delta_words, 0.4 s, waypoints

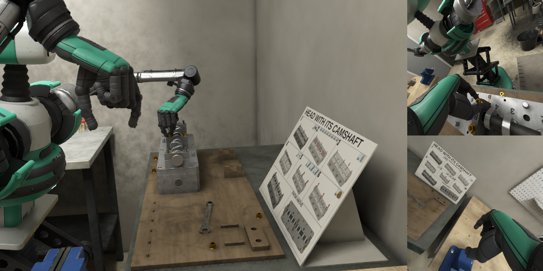R -150 126 590, 0 100 0, 100 0 7, 30, tips 15 16 125, 15 78 126, 6 44 74, -10 40 66, -22 39 59. L -139 332 1308, -4 100 -4, 71 6 70, 2, tips 18 -34 124, 16 -58 125, 7 -45 63, -10 -43 56, -22 -41 51. Base. Camera 1341, -1 26 97, 100 5 0

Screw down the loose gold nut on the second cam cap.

R right 0 tipaway 0 open 1t500500500m500500500r500500500l500500500 L up 2 ccw 44 open 3t500502500i500498500m500500500r501501500l500500500 B500500500
